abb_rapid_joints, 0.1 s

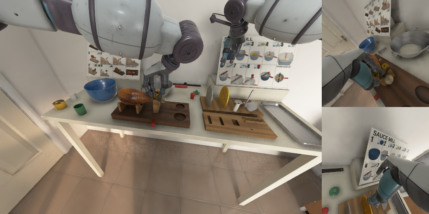R joints 147 45 -95 82 65 -99 81, 889 -369 242, -1 -1 -100, 64 -77 0, 59, tips 22 4 153, 21 112 155, 9 54 93. L joints 156 21 -108 108 87 -105 138, 705 22 143, 4 3 -100, -53 -85 -5, 16, tips 22 -40 153, 33 -76 155, 9 -76 154. Torso joints 279. Base. Head 0 36. Camera 265 -1 393, 80 0 -59, 0 -100 0
T_ROB_R: MoveAbsJ [147.1,45.2,-94.5,82.1,65.5,-99.1,80.7], vmax, fine, tool0;
T_ROB_R: g_MoveTo 58.8;
T_ROB_R: Set_thumb [21.5,3.7,153.4];
T_ROB_R: Set_index [20.9,111.7,154.6];
T_ROB_R: Set_middle [8.8,54.0,93.2];
T_ROB_L: MoveAbsJ [155.7,20.5,-108.3,107.6,87.3,-105.0,137.5], vmax, fine, tool0;
T_ROB_L: g_MoveTo 15.5;
T_ROB_L: Set_thumb [22.1,-40.0,152.5];
T_ROB_L: Set_index [33.5,-76.2,154.6];
T_ROB_L: Set_middle [9.0,-75.6,153.8];
Set_torso [279.1];
Set_base [0.0,0.0,0.0];
Set_head [0.0,36.5];

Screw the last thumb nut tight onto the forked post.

T_ROB_R: MoveAbsJ [147.0,45.1,-94.5,82.0,65.4,-99.2,80.7], vmax, fine, tool0;
T_ROB_R: g_MoveTo 58.6;
T_ROB_R: Set_thumb [21.5,4.0,153.4];
T_ROB_R: Set_index [21.0,111.9,154.6];
T_ROB_R: Set_middle [8.8,53.9,92.5];
T_ROB_L: MoveAbsJ [155.3,28.3,-106.7,116.3,75.4,-92.9,115.3], vmax, fine, tool0;
T_ROB_L: g_MoveTo 0.4;
T_ROB_L: Set_thumb [21.1,-49.0,150.5];
T_ROB_L: Set_index [32.7,-71.5,153.3];
T_ROB_L: Set_middle [8.9,-72.1,152.6];
Set_base [0.1,-0.1,0.0];
